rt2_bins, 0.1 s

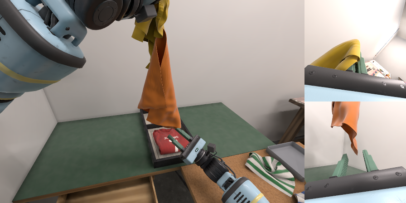R 565 -202 1016, 67 61 41, 54 -79 29, 40. L 551 -133 1484, 69 -72 9, -70 -62 35, 4. Base. Head -12 30. Camera 146 -19 1430, 85 -18 -50, -21 -98 0

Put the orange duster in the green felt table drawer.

0 133 132 131 128 128 128 163 128 128 128 128 128 128 255 128 128 128 128 128
